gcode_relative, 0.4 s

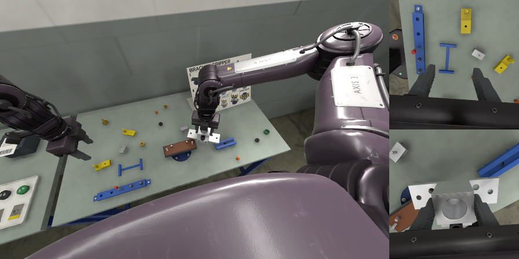R 423 -162 150, 0 0 -100, -49 -87 0, 56. L 431 300 232, 0 0 -100, 100 0 0, 59. Base. Camera 123 -20 677, 52 -16 -84, -30 -96 0

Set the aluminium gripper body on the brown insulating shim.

T1 G91 G1 X-24.3 Y84.7 Z0.3 A-0.1 B-0.3 C19.3 S45.8
T2 G91 G1 X0.0 Y0.3 Z-0.1
